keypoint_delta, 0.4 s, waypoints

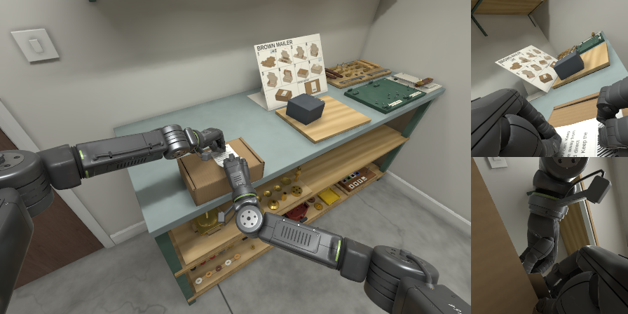R -11 454 475, -3 37 93, -35 -87 34, 0, tips 12 34 104, 20 44 104, 4 41 105, -8 36 47, -18 35 43. L -42 456 536, 34 91 24, -44 37 -82, 0, tips 11 -38 103, 15 -43 105, 4 -41 104, -10 -42 102, -23 -44 92. Base. Head 5 42. Camera 548, 0 67 74, 100 0 0

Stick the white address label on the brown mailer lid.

R500499499t500507498i498496498m501495497r500500500l500500500 L509509481500500501500500501t507470481i500520489m501508495r500500500l500500500 B500500500 E499500
